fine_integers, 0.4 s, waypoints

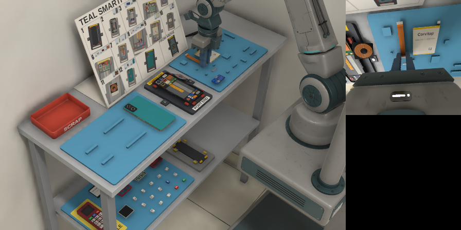R 511 -37 29, 0 0 -100, 7 -100 0, 12. Base. Camera -348 1124 1134, 47 -55 -69, -74 -67 4
51115,-3675,2916,-31393,-1064,77,1243,0,0,0

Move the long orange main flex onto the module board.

51144,-3758,2017,-31408,-1074,64,748,-37,0,11
